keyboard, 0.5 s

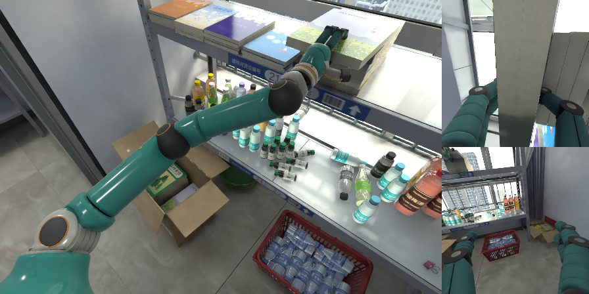R -2 709 -329, 78 7 62, 61 8 -78, 126, tips 0 -75 146, 12 74 147, -12 74 147. L 275 256 576, 64 -18 75, 12 98 13, 23, tips 0 34 146, 12 -6 146, -12 -6 146. Base. Camera 1477, -1 74 67, 100 2 0

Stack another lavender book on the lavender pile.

L> z49 thumb 0 13 0 index 0 -36 1 middle 0 -35 1
